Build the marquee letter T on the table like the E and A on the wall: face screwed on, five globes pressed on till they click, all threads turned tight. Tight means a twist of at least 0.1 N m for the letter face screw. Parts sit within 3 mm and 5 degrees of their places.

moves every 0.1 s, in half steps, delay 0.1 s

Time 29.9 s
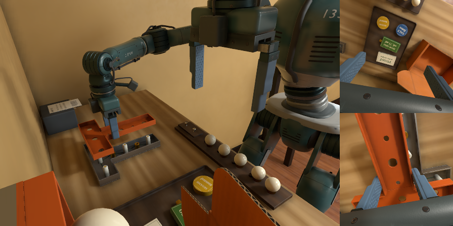C528 R451602399501600501552500414056e486544465 L517543337500600500562500421110e589501318

R510532479
R502526496
R500524500
R500518500
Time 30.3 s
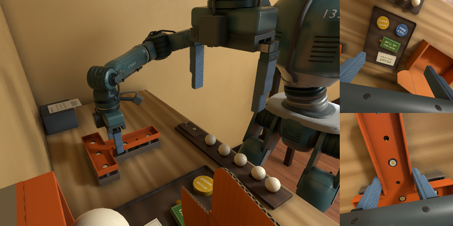C528 R454609393501600501552500414056e487547460 L517543337500600500562500421110e589501318

hold
hold
hold
R514498496
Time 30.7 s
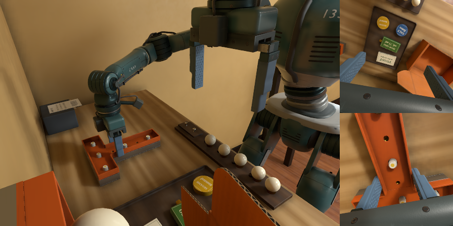C528 R454611393501600500552500414056e487548460 L517543337500600500562500421110e589501318

R528498492e498492504
R549498483e498496501
R562498479502502499500
R569498477
